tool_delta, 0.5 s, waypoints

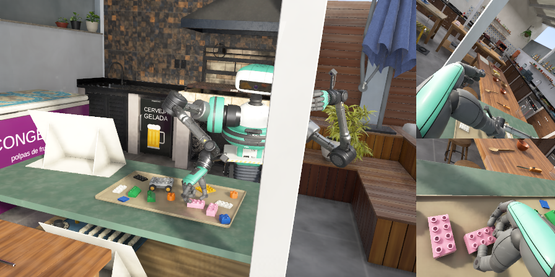R -10 549 1121, 13 98 -16, -81 1 -59, 22, tips 16 21 106, 17 73 107, 6 44 75, -10 40 66, -21 39 60. L 375 137 1267, -99 16 -2, -1 8 100, 96, tips 15 12 123, 21 -106 124, 4 -106 125, -13 -107 122, -28 -104 102. Base. Camera 568, 2 25 97, 100 -7 0

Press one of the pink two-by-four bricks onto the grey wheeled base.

R499500502500500500493t500503500i500493501m500500500r500500499l500500499 L500500500500500500500 B500500500
